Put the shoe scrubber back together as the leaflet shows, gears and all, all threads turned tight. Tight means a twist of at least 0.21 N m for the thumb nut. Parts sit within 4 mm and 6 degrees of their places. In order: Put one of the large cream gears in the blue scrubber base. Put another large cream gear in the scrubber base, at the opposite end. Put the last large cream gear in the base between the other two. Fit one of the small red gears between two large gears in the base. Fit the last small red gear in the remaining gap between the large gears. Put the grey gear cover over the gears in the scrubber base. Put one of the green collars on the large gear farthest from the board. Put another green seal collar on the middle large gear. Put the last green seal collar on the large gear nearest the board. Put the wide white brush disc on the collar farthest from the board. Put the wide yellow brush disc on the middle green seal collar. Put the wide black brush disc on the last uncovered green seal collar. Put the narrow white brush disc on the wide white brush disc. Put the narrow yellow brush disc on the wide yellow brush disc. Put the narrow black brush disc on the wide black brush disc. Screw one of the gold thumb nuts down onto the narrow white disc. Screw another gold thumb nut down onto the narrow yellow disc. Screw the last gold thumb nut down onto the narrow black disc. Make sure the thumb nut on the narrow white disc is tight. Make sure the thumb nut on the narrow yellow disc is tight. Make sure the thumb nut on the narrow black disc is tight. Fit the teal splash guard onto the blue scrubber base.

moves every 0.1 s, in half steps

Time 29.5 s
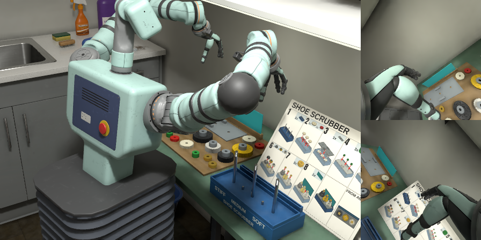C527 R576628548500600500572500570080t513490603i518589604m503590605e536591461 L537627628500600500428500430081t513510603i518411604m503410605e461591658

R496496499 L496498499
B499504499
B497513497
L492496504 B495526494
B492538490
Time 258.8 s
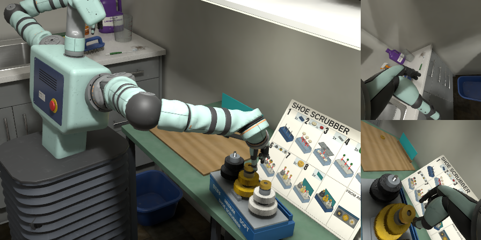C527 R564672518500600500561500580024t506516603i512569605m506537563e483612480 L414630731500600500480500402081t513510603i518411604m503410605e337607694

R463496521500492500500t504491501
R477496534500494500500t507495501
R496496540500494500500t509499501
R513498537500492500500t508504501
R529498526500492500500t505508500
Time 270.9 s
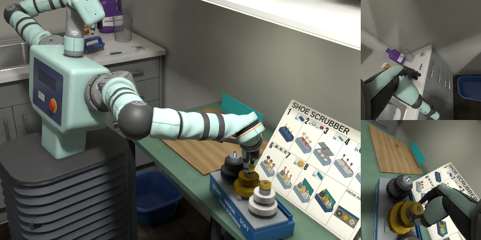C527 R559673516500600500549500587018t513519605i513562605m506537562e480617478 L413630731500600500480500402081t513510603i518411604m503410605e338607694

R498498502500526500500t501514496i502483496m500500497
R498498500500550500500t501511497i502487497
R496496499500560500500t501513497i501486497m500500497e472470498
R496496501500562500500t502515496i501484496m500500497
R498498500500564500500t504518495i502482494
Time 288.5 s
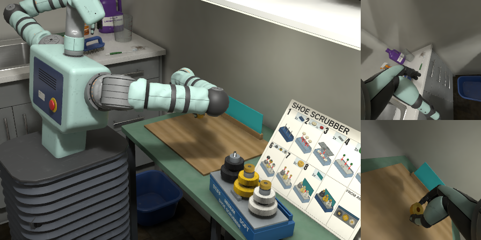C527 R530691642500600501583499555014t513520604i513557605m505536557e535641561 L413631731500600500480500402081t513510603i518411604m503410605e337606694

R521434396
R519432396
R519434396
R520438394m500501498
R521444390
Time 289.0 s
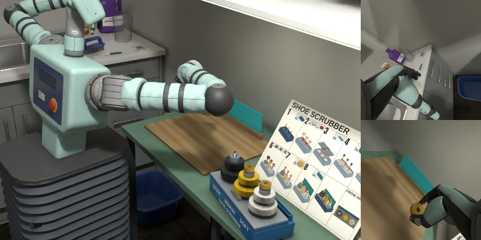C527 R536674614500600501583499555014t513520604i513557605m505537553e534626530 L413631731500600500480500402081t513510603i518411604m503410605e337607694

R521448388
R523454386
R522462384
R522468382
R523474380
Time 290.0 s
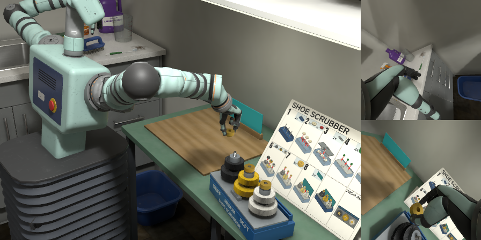C527 R548663549500600501584500555014t513520604i512557605m505537553e482595486 L413630731500600500480500402081t513510603i518411604m503410605e338606694

R518504402e454502486
R512516433
R505522466
R500514488
hold
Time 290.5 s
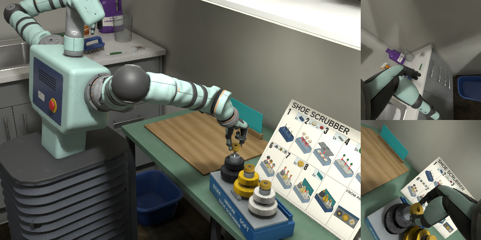C527 R551667537500600500583500555014t513520604i512557605m505537553e476596484 L413631731500600500480500402081t513510603i518411604m503410605e338607694

R498498500
hold
hold
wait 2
Rt500520494
hold
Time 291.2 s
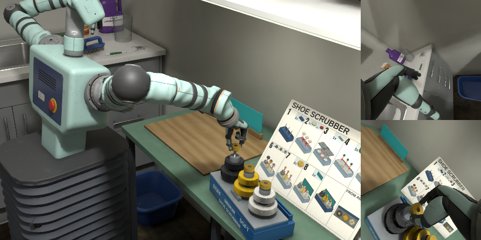C527 R551667537500600500583500555014t513520604i512557605m505537553e477596484 L413630731500600500480500402081t513510603i518411604m503410605e338607694

hold
R498500500
R498502502
R498506502
R498510500
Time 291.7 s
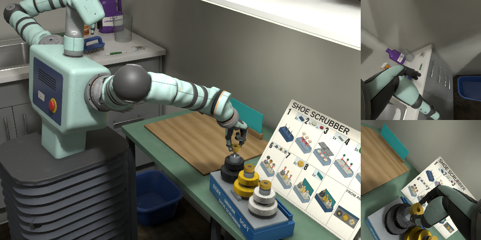C527 R551668538500600500583500555014t512520604i512557605m505537553e477596485 L413630731500600500480500402081t513510603i518411604m503410605e338607694

R498512498
R498512498
R498508500
hold
hold
hold
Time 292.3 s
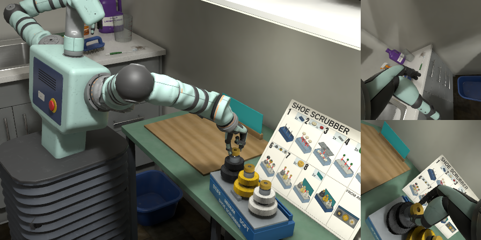C527 R551671538500600500583500555014t512520604i512557605m505537553e479596485 L413631731500600500480500402081t513510603i518411604m503410605e338607694

Rt501511497i502488497
Rt500501500i500499500
Rt500499500i500501500
R500498500t500499500i500502500
R507498504t500498500i500502500
R514498511502500500500t500498500i500502500
R512498523502498500500t500494500i500508500m500499503
R505498534500494500500t501496500i500509500m500500505
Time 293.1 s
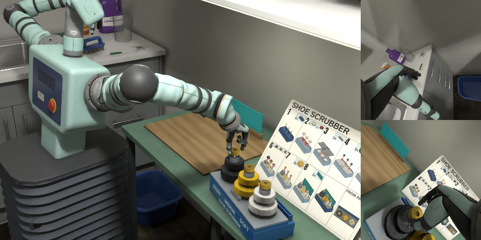C527 R553672539499600500583500555026t511510605i512560605m505537553e482597486 L413630731500600500480500402081t513510603i518411604m503410605e338606694

R513498535500492498500m500500505
R525498530500492498500t503504500m500500505
R536498514500492500500t501508500m500500505
R540498494500492500500t498509500
R533498470500492498500t494509500m500500503
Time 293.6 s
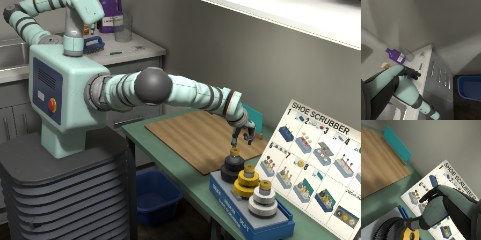C527 R559672546499600500579501562031t520509604i512569605m505537561e490600487 L413631732500600500480500402081t513510603i518411604m503410605e338607694

R516500454500492498500t491505500
R487500454500492498500t491500500
R464498468500490500500t494496500
R457496491500492500500t498496500
R459498512500492500500t501495500
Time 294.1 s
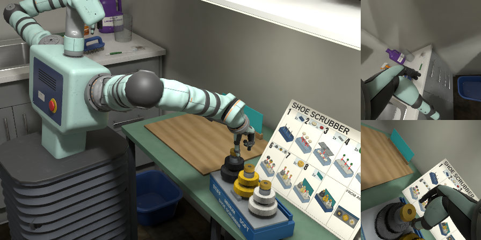C527 R556672538500600500574500567027t508513604i512569605m505537562e483599485 L413630731500600500480500402081t513510603i518411604m503410605e338607694

R472498529500492500500t503496500
R486498538502492500500t506498500
R503496537502492500500t508502501
R517496534500492500500t507507501
R532498521500492500500t503509500
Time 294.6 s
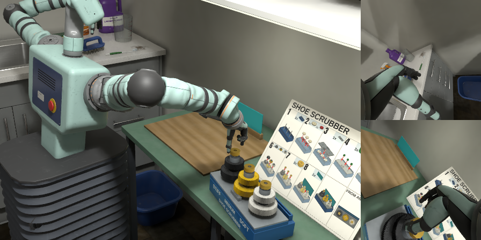C527 R553672546500600500568500573037t516502604i512569605m505537562e487600486 L413630731500600500480500402081t513510603i518411604m503410605e338606694

R542498503500492500500t499510500
R537498479500492500500t495509500
R523500460500492500500
R495500456500492498500t492500500
R471500463500492498500t493496500
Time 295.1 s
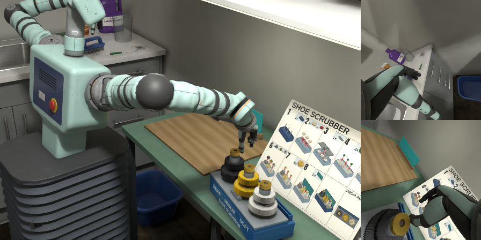C527 R560672542500600500563500578021t514519604i512569605m505537562e489602486 L414631731500600500480500402081t513510603i518411604m503410605e337607694

R457498481500492500500t496492500e466504485
R455498501500492500500t499490501
R465498521500492500500t504492501
R479496534500492500500t507495501
R496496540502492502500t508500501
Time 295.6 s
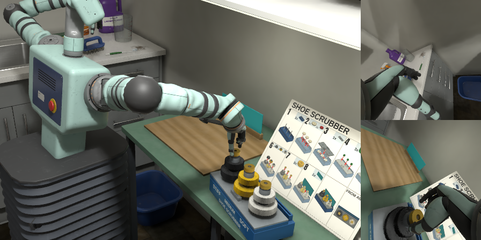C527 R551672542500600500557500582036t507503604i512569605m505537562e484602484 L413630731500600500480500402081t513510603i518411604m503410605e338607694

R513498537502494502500t508505501
R529498526500494500500t505509500
R539498510500492498500t500511500
R540498486500492498500t495510500
R530498465500492500500t493506500
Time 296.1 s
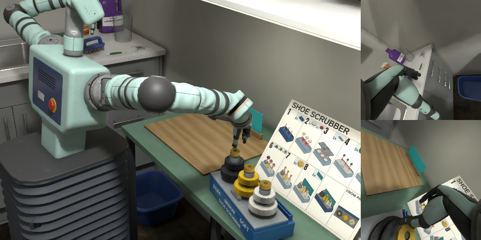C527 R558672547500600500551500586027t521513604i512569605m505537562e492604486 L413631732500600500480500402081t513510603i518411604m503410605e338607694

R503500456500490500500t491500500
R478500457500492498500t492496500
R461500473500492500500t495492500
R455498493500492500500t499490501
R460496514500492500500t504491501
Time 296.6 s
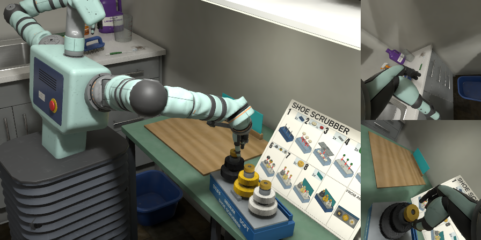C527 R553673540500600500544500590028t505512604i512569605m505537562e486604483 L414630731500600500480500402081t513510603i518411604m503410605e338607694

R473496523500492500500t507495501
R490496498t508499500
R503496468t507503500
R504496468t503504500
Rt500503500
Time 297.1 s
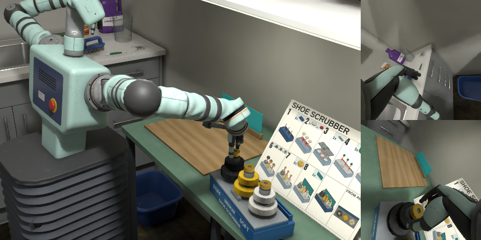C527 R551672538500600500541500591033t514507604i512569605m505537562e483605482 L413631731500600500480500402081t513510603i518411604m503410605e338607694

Rt499503500
hold
hold
hold
hold
R496498499
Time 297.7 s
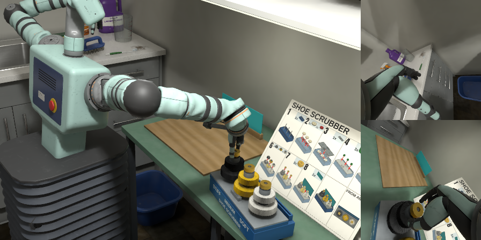C527 R551672537500600500541500591030t513510604i512569605m505537562e483605482 L413631731500600500480500402081t513510603i518411604m503410605e338607694

hold
hold
hold
R504498511
R508498522
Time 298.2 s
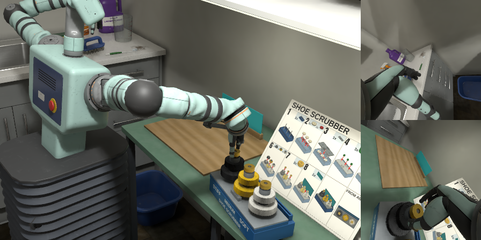C527 R551673539500600500541500591030t513510604i512569605m505537562e484605483 L413630731500600500480500402081t513510603i518411604m503410605e338607694

R498498528
R486498530
R491498535
R506498538t501508501
R527496530t500510501
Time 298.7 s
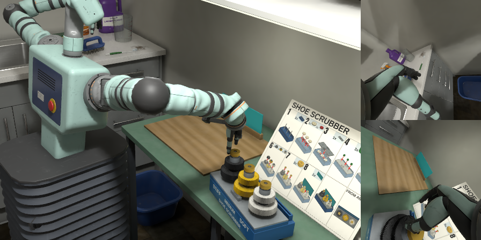C527 R551673548500600500541500591035t517505604i512569605m505537562e489604485 L413630731500600500480500402081t513510603i518411604m503410605e338606694

R540498514t497511500
R543500488t493508500
R536500466t492503499
R507498457t496499500
R478496459t499496500
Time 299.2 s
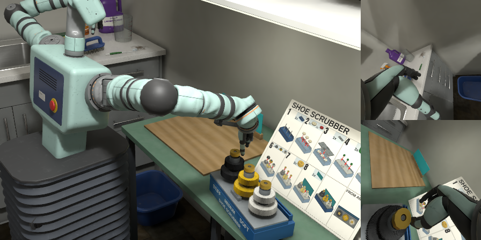C527 R558673542500600500541500591025t511515604i512569605m505537562e492605486 L414630731500600500480500402081t513510603i518411604m503410605e338607694

R462496476t501495500
R458496495e470502486
R465496513t506496500e481502492
R474496529t508499500
R490498539t508503501
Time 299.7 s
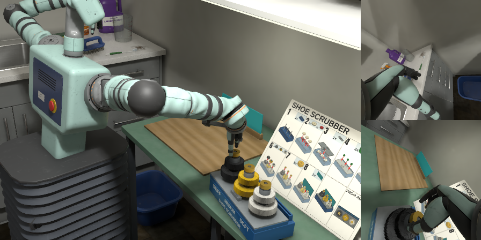C527 R550673543500600500541500591037t512503604i512569605m505537562e486604483 L413630731500600500480500402081t513510603i518411604m503410605e338607694

R508496540t506507501
R526496534t502509500
R541498521t498510500
R547498491t495508500
R538498463t494504500
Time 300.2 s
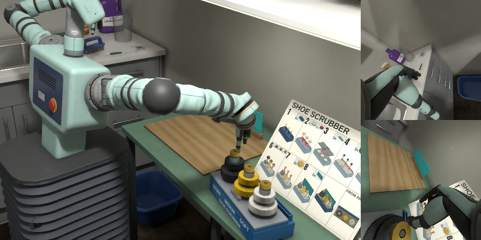C527 R559673547499600500541500591027t516513604i512569605m505537562e494605487 L414631732500600500480500402081t513510603i518411604m503410605e338607694

R505498454t496499500
R472496456t498497500
R454494464
R448494473t501496500
R466496487t503497500
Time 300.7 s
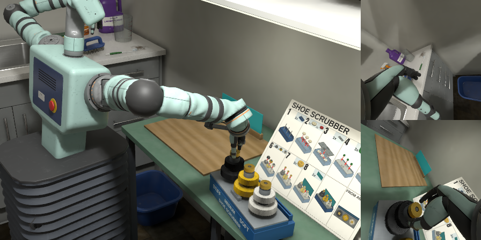C527 R551673537500600500541500591029t512511604i512569605m505537562e484604483 L413630731500600500480500402081t513510603i518411604m503410605e338607694

hold
R500498500
Rt499500500
Rt499500500
hold
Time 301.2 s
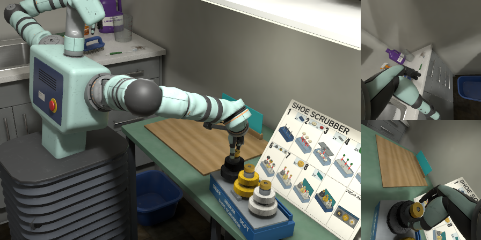C527 R551673537500600500541500591030t512509604i512569605m505537562e484604483 L413630731500600500480500402081t513510603i518411604m503410605e338607694

R496496497
R496496497
hold
hold
R504498511
R505500524
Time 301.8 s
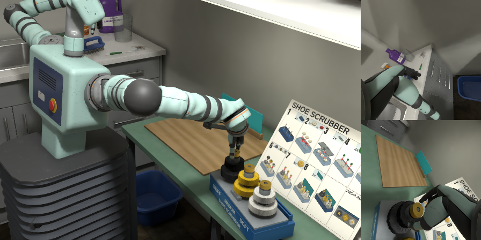C527 R551673538500600500541500591031t512509604i512569605m505537562e484604483 L413630731500600500480500402081t513510603i518411604m503410605e338607694

R496500528
R487498524t500501500
R491496494t501504500
R499496465t501506500
R502496470t501504500
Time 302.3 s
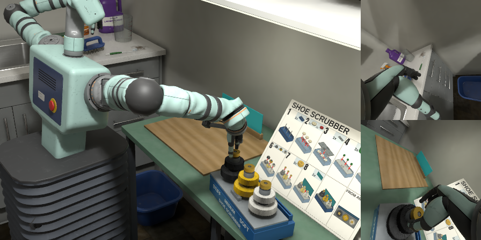C527 R550673539500600500541500591031t512509604i512569605m505537562e484604483 L413631731500600500480500402081t513510603i518411604m503410605e338607694

R501496486t500501500
hold
hold
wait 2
R498498500
R500498500
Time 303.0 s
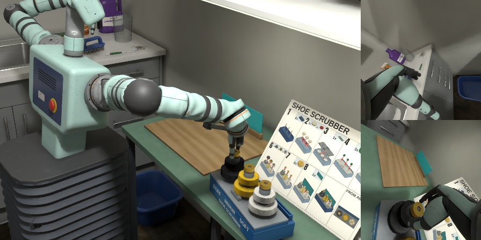C527 R551673537500600500541500591030t513510604i512569605m505537562e483604483 L413630731500600500480500402081t513510603i518411604m503410605e338607694

hold
hold
hold
R496496499500460500500t500505500i500495500
R496496499500422500500
R498498500500418500500i500495500
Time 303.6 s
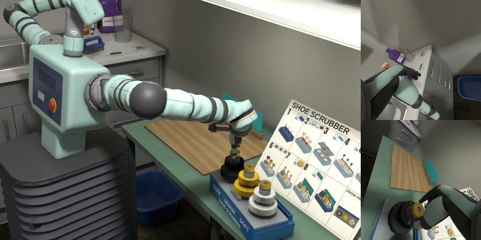C527 R550673537500600500513500599025t513513604i512565605m505537562e488607484 L413630731500600500480500402081t513510603i518411604m503410605e338607694

R498498500500424500500t500504500i500495500e550528514
R498496500500442500500t500504500i500495500e539532510
R498496500500472500500i500495500
R496496499t500504500i500495500
Rt500504500i500499500
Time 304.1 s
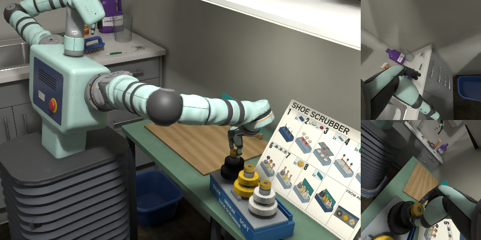C527 R551673537500600500472500596017t513518604i512560606m505537562e496611486 L413630731500600500480500402081t513510603i518411604m503410605e338606694

Rt500504500
Ri501494499
R498498500500518500500t501513497i502483496m500500498
R498498500500552500500t502522493i504474491m500500497
R496498499500576500500t503526491i505473490e443506472
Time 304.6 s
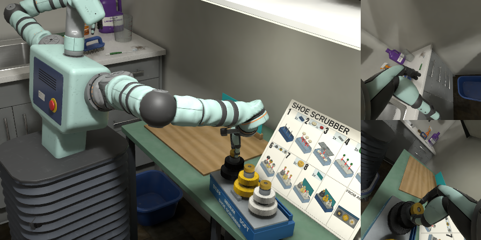C527 R550673537500600500498500600014t512521604i512557605m506537560e492612484 L413631731500600500480500402081t513510603i518411604m503410605e338606694

R496498497500584498500t503527490i505473489m500500497
R498496498500584498500m500500497
R498496498500584500500
R498498500500578498500m500500497
R498498498500570498500e480454510
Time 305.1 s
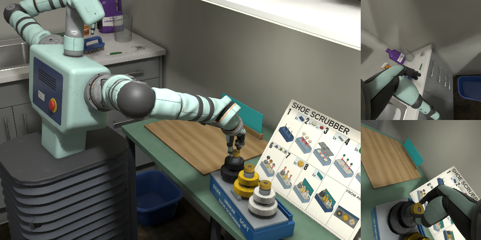C527 R550673538500600499568501573013t512522604i512557605m506537556e480605481 L413631731500600500480500402081t513510603i518411604m503410605e338606694

R498496500500566500500
R496498499500562500500m500500498e499462516
R496498499500562500500
R496498501500562498500
R498496502500564498500t505525491m500501498
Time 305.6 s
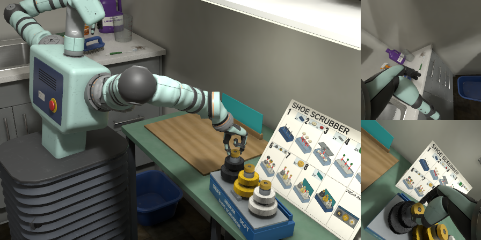C527 R550673538500600499596501528013t511522604i512558605m506537554e480597485 L413631731500600500480500402081t513510603i518411604m503410605e338606694

R500496500500564498500
R500496500500548498500
R498496502500524500500
Re507508497
hold
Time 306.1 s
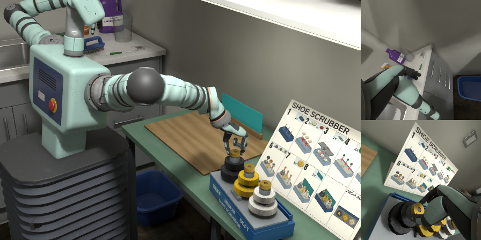C527 R551673538500600500600500494013t511522604i512558605m506538552e485598486 L413630731500600500480500402081t513510603i518411604m503410605e338606694

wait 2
Rt503513496i502486496
Rt501500500i500499500
Rt500499500i500501500
R498496500500494500500t500499500i500501500
R496498497500460500500t500498500i500501500
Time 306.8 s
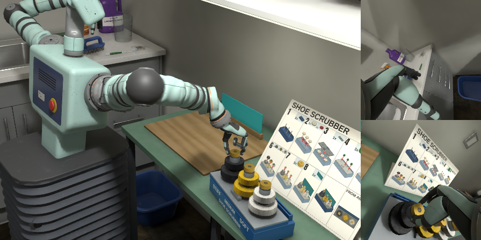C527 R551673538500600500600500500017t511519604i512560606m506538552e485598486 L413631731500600500480500402081t513510603i518411604m503410605e338606694

R495498493500424502500t500498500i500502500
R495498493500416500500t501492500i501506500m500499504e471494494
R499496494502420498500t501494500i501506499m500498506e484514489
R503496495502422498500m500498506
R502496498500414498500t501499500i501500500m500500505
